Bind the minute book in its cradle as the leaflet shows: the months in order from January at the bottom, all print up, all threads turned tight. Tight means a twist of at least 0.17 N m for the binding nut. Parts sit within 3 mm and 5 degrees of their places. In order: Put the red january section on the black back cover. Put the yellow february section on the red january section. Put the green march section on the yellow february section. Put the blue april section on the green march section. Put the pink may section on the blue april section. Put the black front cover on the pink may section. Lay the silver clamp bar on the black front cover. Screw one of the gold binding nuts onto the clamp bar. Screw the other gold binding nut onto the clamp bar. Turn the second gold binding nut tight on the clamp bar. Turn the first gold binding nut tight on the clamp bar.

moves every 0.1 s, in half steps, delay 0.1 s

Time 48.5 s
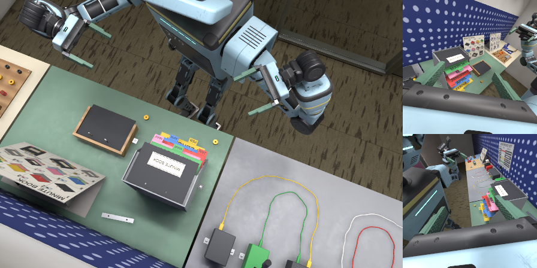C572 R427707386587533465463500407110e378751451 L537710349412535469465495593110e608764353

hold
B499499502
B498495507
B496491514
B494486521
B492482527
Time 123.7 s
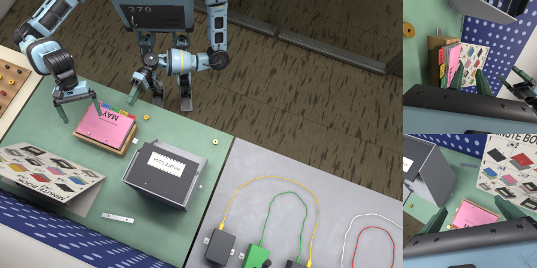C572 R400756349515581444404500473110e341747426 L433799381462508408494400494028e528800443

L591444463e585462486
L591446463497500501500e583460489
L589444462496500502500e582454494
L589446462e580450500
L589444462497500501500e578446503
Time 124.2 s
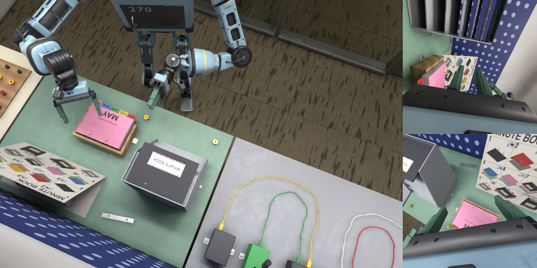C572 R400756349515581444404500473110e341747426 L458784371462505407495400496028e552789440

L586448457496500499500e573446504
L580452448496500502500e561446503
L566460436
L550472428
L530484418
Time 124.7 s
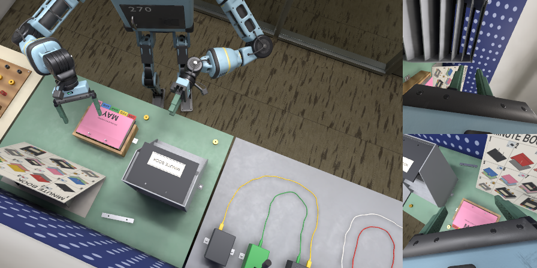C572 R400756349515581444404500473110e341747426 L480770357463502407497400499028e570775441

L517490412
R500500500 L507494410
L502500413
L499500431e471488468
L497502454e479490478
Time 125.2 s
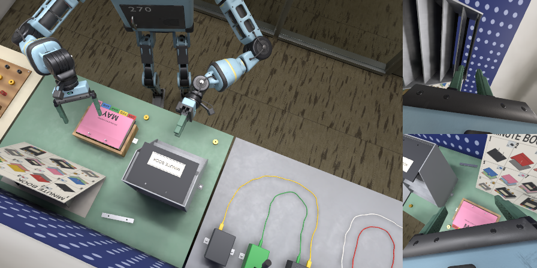C572 R400756349515581444404500473110e341747426 L485767334463502407497400499028e565770433

L499502477e486496488
Le495500497
hold
L500500500
hold
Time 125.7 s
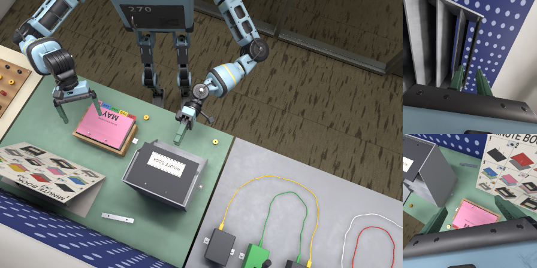C572 R400756349515581444404500473110e341747426 L485767328463503407497400499028e562769430

hold
hold
L493500485
L487500469
L482500459
L480500455
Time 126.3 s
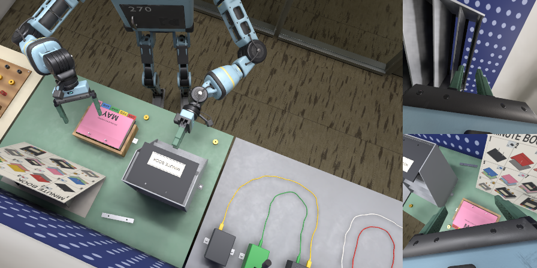C572 R400756349515581444404500473110e341747426 L484767323463502407497400499028e560769428

L482500459
L487500466
L493500483
hold
L500498500
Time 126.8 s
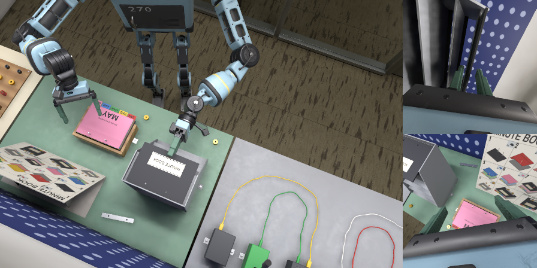C572 R400756349515581444404500473110e341747426 L480767315463503407496400499028e552768423

L500500500500500500472
hold
hold
hold
L500500500
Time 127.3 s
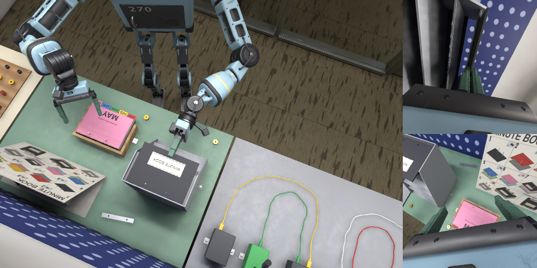C572 R400756349515581444404500473110e341747426 L480767315463502407497400499004e552768423

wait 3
L505496511
L510494521
L514492532
L518492544
L526494564e552502534
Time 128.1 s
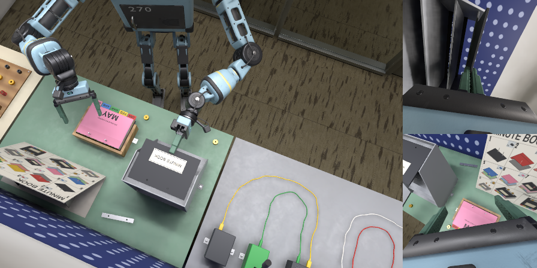C572 R400756349515581444404500473110e341747426 L482766320463503407496400498003e558767426

L535494583497500501500e565502547
L540494593
L538492597
L525494590
L506496579
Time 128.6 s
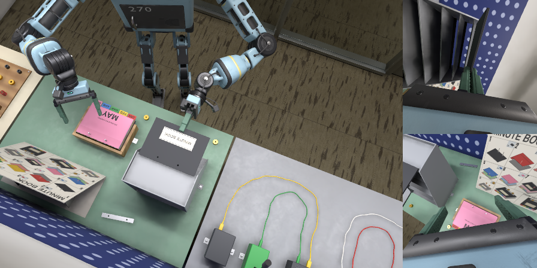C572 R400756349516581444404500473110e341747426 L491765341463502407497400499003e572768438

L466498564500500500500
L431498550e466522479
L409500544e445532464
L404502543e432538465
L402510544e421544467
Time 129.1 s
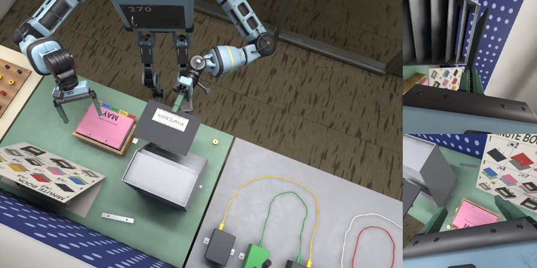C572 R400756349515581444404500473110e341747426 L479764358463502407496400499003e570772438

L404514540e416542474
L403522538e412544480
L404522536e410540486
L404530536e406540491
L404530533e407534497
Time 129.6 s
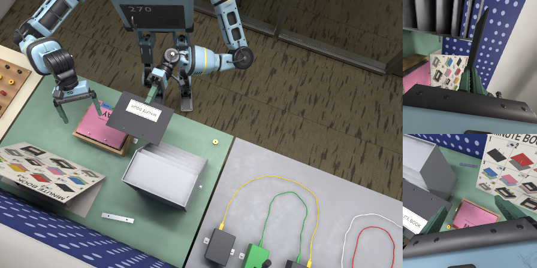C572 R400756349515581444404500473110e341747426 L450770370463502407496400499003e542786431

L405536529e407530501
L406542523503500499500e411524506
L409554515506500499500e413522510
L411556509507502497500e417516511
L416564505507502497500e423512512
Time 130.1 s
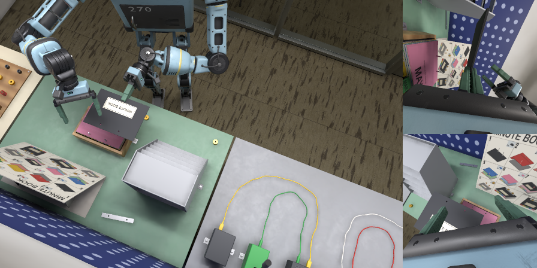C572 R400756349515581444404500473110e341747426 L427780375463504407496400498003e522791432

L423566502507500497500e428508516
L443570502e446508518
L463568501503502499500
L483558500
L493540500
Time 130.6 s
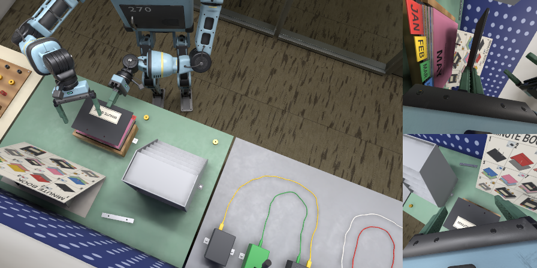C572 R400756349515581444404500473110e341747426 L409798376463509408494400493003e505794437

L500522500
hold
hold
hold
L500500500500498500500
hold
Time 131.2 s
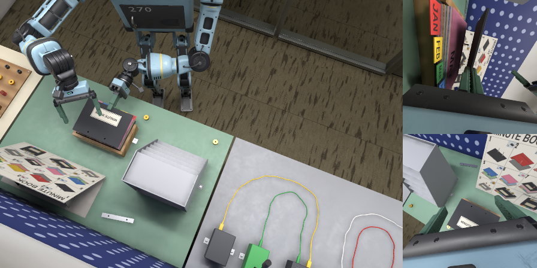C572 R400756349515581444404500473110e341747426 L408804376462509408494400493003e504796438

hold
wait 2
L498500499
L497504501
L496504502
L496504502
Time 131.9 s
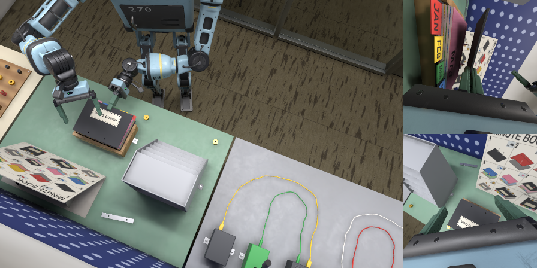C572 R400756349515581444404500473110e341747426 L408805376463509408494400492003e503796439

L497504501
L500508500
L500510500
L500512500
L500514500
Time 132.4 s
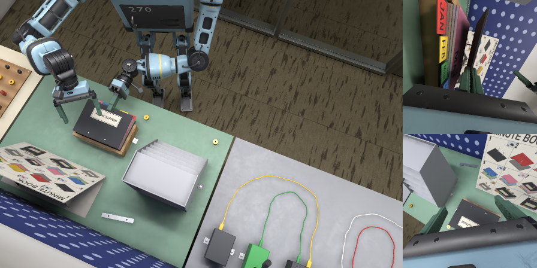C572 R400756349515581444404500473110e341747426 L407807376463509408494400492003e503796439

L500512500
L500512500
L500510500
L500508500
L500506500
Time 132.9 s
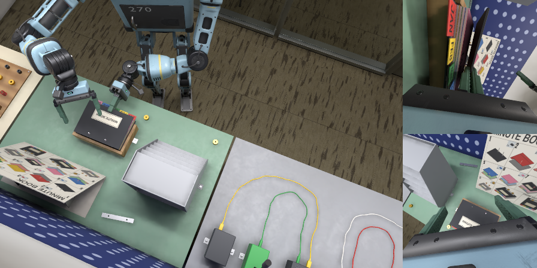C572 R400756349515581444404500473110e341747426 L407810376463509408494400493003e502797440

hold
L500500500
hold
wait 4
L499496497500500500500
L498494496503500499510
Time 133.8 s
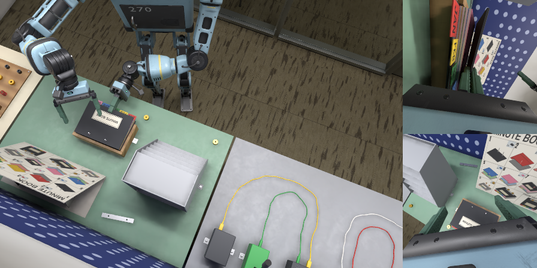C572 R400756349515581444404500473110e341747426 L407811376463510408494400492003e502797440

L498496496501500498509
hold
hold
hold
hold
R493500503502498501460 L505498513
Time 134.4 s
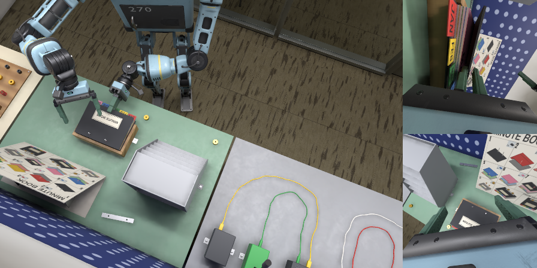C572 R400756349515581444404500473110e341747426 L407810376463511408493401491012e502796440

R487500505502496504460 L512498528
R477498508503492507460 L518498541e523510509
R468498512503488509460 L521492546500500500518
R457500516505486513460 L529486547
R452502520506484516500 L536482539503498499500
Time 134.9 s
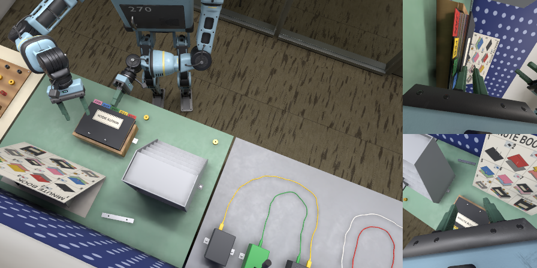C572 R394756351515583447406495466053e338746428 L411809385463511408493401491022e507799442

R449498521505482518500 L552478516506496499500
R447498520505482518500 L571476496508496498500
R449500518506482516500 L588474486511496498500e575492486
R449500518506482516500 L599472483512494496500e583486485
R447498520506482516500 L602474483513494495500e585482490
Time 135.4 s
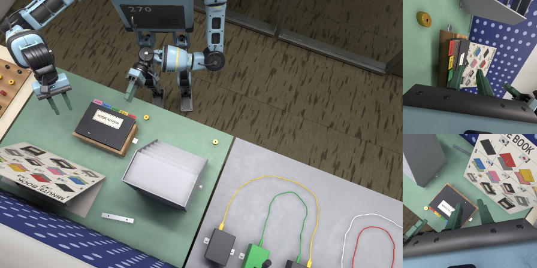C572 R380756356509588453415483450034e331743434 L429802387466519408492402483030e522800442

R447498520506482516500 L605474482515492496500e586478496
R447498520506482516500 L605476482514492497500e584474498
R447500520506482516500 L605480482514494497500e587470502
R447500520506482516500 L606482484513494495500e587466504
R449498518505484518500 L603484484513494495500e585460508
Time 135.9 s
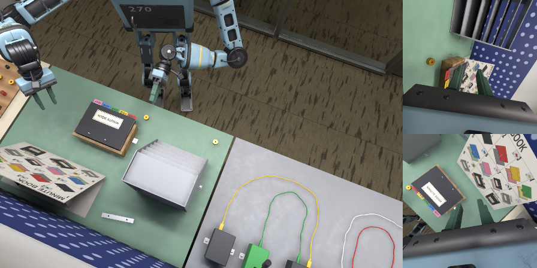C572 R365756362504591459429473435034e325740441 L458796383473533409490405469030e545793441

R449500518505484518500 L605486485515494496500e586454513
R447498520506482516500 L606486484514492497500e587448519
R447498520506482516500 L606490484515492496500
R447498520504482515500 L605494485515494496500
R446498518506482516500 L608496485515494496500
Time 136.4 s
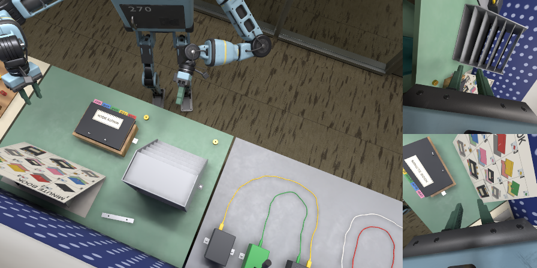C572 R351755367496593463445467423034e321737447 L487792379480546413489411455030e569780446

R449498518506482516500 L608496485515494496500
R455498515504486515500 L606498484515494496500
R462498513504488512500 L609502483515492496500
R473498511503490509500 L608504485515492496500
R481500506501494506500 L606504484515494496500
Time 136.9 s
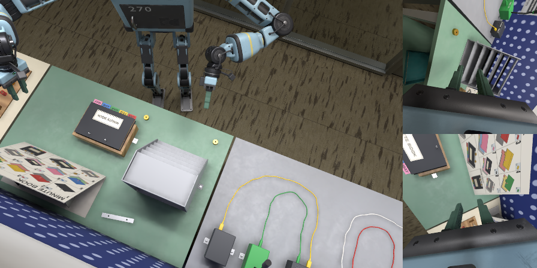C572 R339755371489593465462464415034e317736454 L518792375488558420490419443030e588762458

R491500503501498503500 L598506485514494497500
R497500501 L590508487512494496500
L571508489509496497500
L552504492507498497500
L527502497
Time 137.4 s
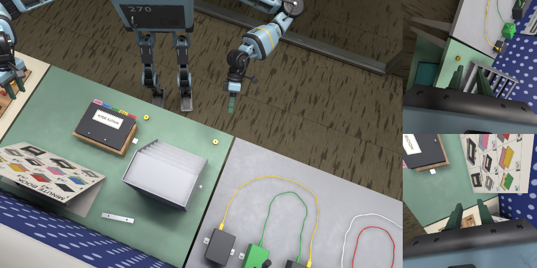C572 R337755371488593466464464414034e317735455 L541793372493567426491426433030e597749468

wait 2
L500500500
hold
B505503502
B513508506
B522515510
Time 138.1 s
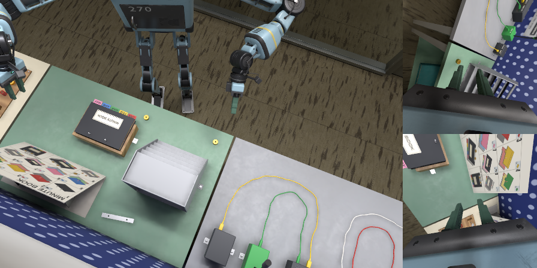C572 R337755371488593465464463414034e317735454 L544793372494568427491427433030e598747469

L505506493502498501500 B530520514
B538525517
B544529520
B548533522
B551535524
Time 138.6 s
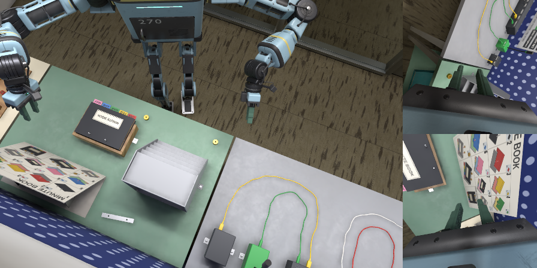C572 R356755347490593465469464412034e331735429 L562793359498568427495427432030e611748459

B553536525
B554537525
B553536524
B551535523
B547532522
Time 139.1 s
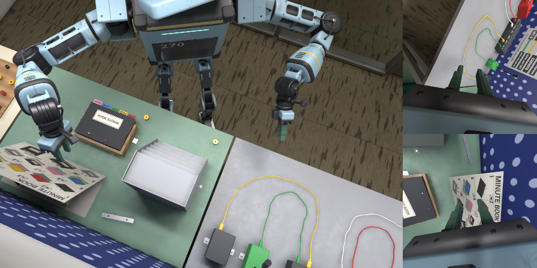C572 R391755310493593464477464410034e359735389 L595793341505568427502427432030e634748446

B541527519
B534522516
B526518512
B518513509
B510507505
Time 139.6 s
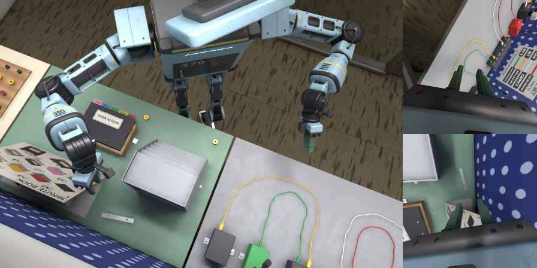C572 R420755284496593464483464408034e383735360 L622794330510568428506427432030e653748436

hold
hold
hold
hold
hold
